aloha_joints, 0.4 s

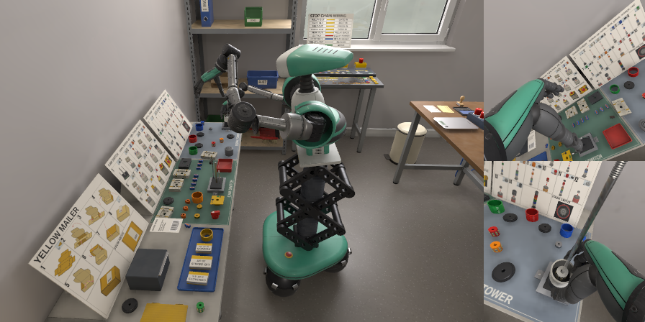R joints 6 54 22 84 81 -72 -12, 476 -497 75, -2 39 -92, 100 0 -2, 40, tips 15 9 125, 15 85 125, 7 43 70, -10 41 62, -21 40 55. L joints 109 16 -60 94 64 -111 66, 498 -9 421, 0 0 -100, -100 0 0, 96, tips 15 12 123, 21 -106 124, 4 -106 125, -13 -107 122, -28 -104 102. Torso joints 217. Base. Camera 264 1346 942, 6 -83 -55, -100 -6 -1
[1.910, 0.286, -1.054, 1.635, 1.120, -1.936, 1.148, 1.00, 0.015, 0.012, 0.123, 0.021, -0.106, 0.124, 0.004, -0.106, 0.125, -0.013, -0.107, 0.122, -0.028, -0.104, 0.102, 0.103, 0.934, 0.389, 1.467, 1.417, -1.259, -0.215, 0.41, 0.015, 0.009, 0.125, 0.015, 0.085, 0.125, 0.007, 0.043, 0.070, -0.010, 0.041, 0.062, -0.021, 0.040, 0.055, 0.217, 0.000, 0.000, 0.000]

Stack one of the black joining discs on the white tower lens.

[1.910, 0.285, -1.055, 1.634, 1.120, -1.936, 1.148, 1.00, 0.015, 0.012, 0.123, 0.021, -0.106, 0.124, 0.004, -0.106, 0.125, -0.013, -0.107, 0.122, -0.028, -0.104, 0.102, 0.166, 0.971, 0.377, 1.372, 1.444, -1.289, -0.262, 0.44, 0.015, 0.008, 0.125, 0.015, 0.086, 0.125, 0.007, 0.043, 0.073, -0.010, 0.040, 0.066, -0.021, 0.039, 0.059, 0.217, 0.000, 0.000, 0.000]
